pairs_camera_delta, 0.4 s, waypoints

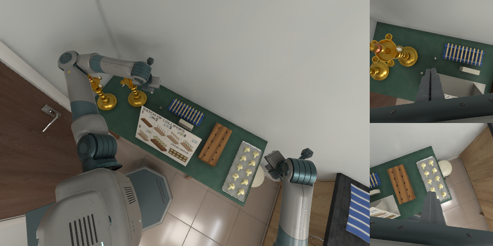R 373 195 752, 14 20 97, 52 81 -25, 0. L -191 -190 969, -4 9 100, 99 16 2, 2. Base. Camera 1227, 9 -34 -94

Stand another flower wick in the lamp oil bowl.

R: position x=+0 y=+0 z=+0 | L: position x=-126 y=-55 z=+20 rotation rx=+1.5 ry=-6.6 rz=-16.8 grip=-2 | base forward=+0 left=+0 turn_left=+0.0
